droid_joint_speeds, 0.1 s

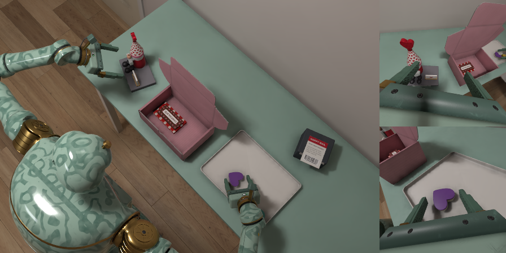R joints 71 83 -84 107 -53 29 -75, 512 -327 37, 51 64 -58, 78 -63 -1, 78. L joints 45 87 -20 130 -106 54 -7, 507 289 235, 67 -47 -58, -58 -81 -1, 110. Torso joints 231. Base. Camera 122 -410 1439, 29 25 -93, 67 -75 1

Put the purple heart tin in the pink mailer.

[-0.06, -0.18, -0.05, -0.07, -0.09, -0.20, 0.12, 0.32, 0.00, 0.00, 0.00, 0.00, -0.01, 0.01, 0.00, 0.00, 0.000, 0.000, 0.000, 0.00]
